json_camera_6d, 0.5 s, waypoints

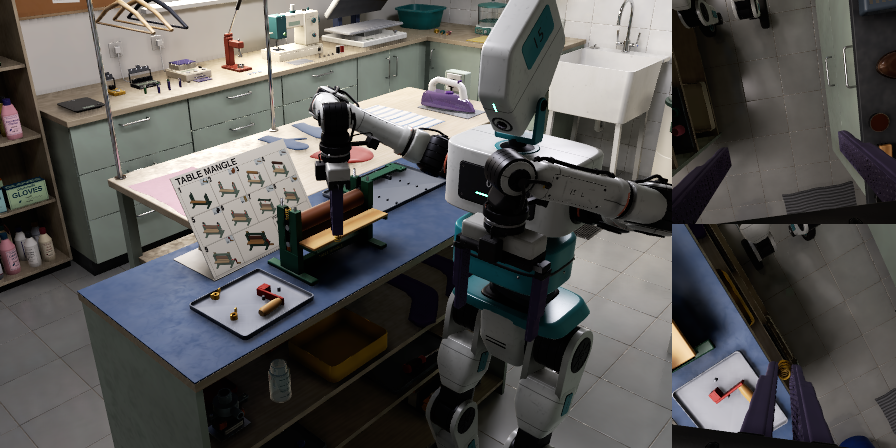R 2 8 1498, 2 90 43, 12 43 -90, 15. L 267 154 1109, 2 90 44, 70 30 -64, 128. Base. Camera 922, -2 -90 -44
{"right": {"position": [0.002, 0.008, 1.498], "rotation": [0.992, -0.068, 0.102, 0.121, 0.426, -0.896], "gripper": 0.015}, "left": {"position": [0.267, 0.154, 1.109], "rotation": [0.711, -0.319, 0.627, 0.703, 0.301, -0.644], "gripper": 0.128}, "base": [0.000, 0.000, 0.000]}

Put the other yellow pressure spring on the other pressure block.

{"right": {"position": [0.000, 0.010, 1.496], "rotation": [0.992, -0.073, 0.100, 0.121, 0.429, -0.895], "gripper": 0.000}, "left": {"position": [0.265, 0.157, 1.108], "rotation": [0.711, -0.322, 0.625, 0.703, 0.301, -0.644], "gripper": 0.128}, "base": [-0.010, 0.000, -0.039]}
